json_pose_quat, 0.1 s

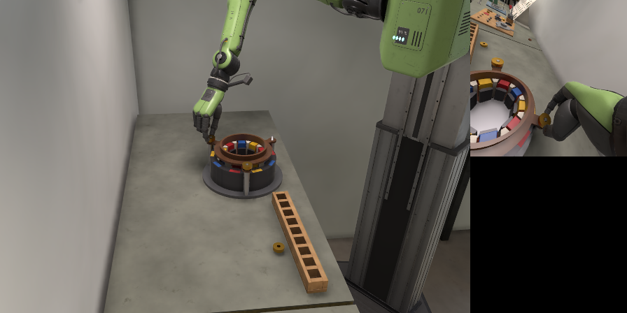R 404 -421 114, 0 1 -100, 98 19 0, 9, tips 10 31 124, 19 65 126, 6 45 71, -10 42 63. Base. Camera 1169 472 725, -60 -62 -50, -72 69 2
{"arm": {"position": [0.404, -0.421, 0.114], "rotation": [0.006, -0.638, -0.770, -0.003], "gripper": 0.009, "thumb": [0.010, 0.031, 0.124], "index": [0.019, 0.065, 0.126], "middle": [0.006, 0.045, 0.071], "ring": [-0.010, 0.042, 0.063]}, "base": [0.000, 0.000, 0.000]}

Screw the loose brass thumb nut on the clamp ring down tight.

{"arm": {"rotation": [0.006, -0.638, -0.770, -0.004], "gripper": 0.000, "thumb": [0.020, 0.047, 0.118], "index": [0.018, 0.047, 0.120]}}
